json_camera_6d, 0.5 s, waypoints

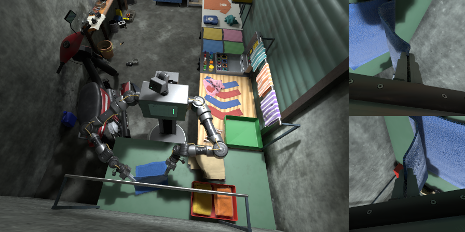R -302 483 1243, 63 72 27, -11 -27 96, 3. L -63 435 1246, -46 87 20, 10 27 -96, 3. Base. Camera 2278, 2 -48 -88
{"right": {"position": [-0.302, 0.483, 1.243], "rotation": [-0.766, 0.636, 0.093, -0.108, -0.269, 0.957], "gripper": 0.003}, "left": {"position": [-0.063, 0.435, 1.246], "rotation": [0.882, 0.419, 0.213, 0.102, 0.273, -0.957], "gripper": 0.003}, "base": [0.000, 0.000, 0.000]}

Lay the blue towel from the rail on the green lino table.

{"right": {"position": [-0.318, 0.459, 1.339], "rotation": [-0.758, 0.632, 0.163, -0.149, -0.410, 0.900], "gripper": 0.001}, "left": {"position": [-0.080, 0.403, 1.364], "rotation": [0.879, 0.361, 0.312, 0.147, 0.416, -0.897], "gripper": 0.002}, "base": [0.000, 0.000, 0.000]}
